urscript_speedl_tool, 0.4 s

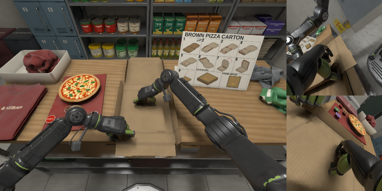R 10 580 433, -1 100 0, -100 -1 1, 25, tips 16 19 106, 17 75 107, 6 43 74, -10 40 66, -22 39 59. L -82 553 240, 27 96 1, -96 27 0, 27, tips 16 -18 106, 16 -76 108, 6 -43 74, -10 -40 66, -21 -39 60. Base. Head 0 49. Camera 578, 0 75 66, 100 0 0

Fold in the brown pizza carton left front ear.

speedl(in_tool([0.000, 0.000, 0.000, 0.00, 0.00, 0.00]), a=5) # right
rq_move(185) # right
set_thumb([0.000, 0.000, 0.000]) # right
set_index([0.000, 0.000, 0.000]) # right
set_middle([0.000, 0.000, 0.000]) # right
set_ring([0.000, 0.000, 0.000]) # right
set_little([0.000, 0.000, 0.000]) # right
speedl(in_tool([-0.071, -0.090, -0.001, 0.00, 0.00, 0.00]), a=5) # left
rq_move(186) # left
set_thumb([0.000, 0.000, 0.000]) # left
set_index([0.000, 0.000, 0.000]) # left
set_middle([0.000, 0.000, 0.000]) # left
set_ring([0.000, 0.000, 0.000]) # left
set_little([0.000, 0.000, 0.000]) # left
set_base([0.000, 0.000, 0.000])
set_head([0.00, 0.00])
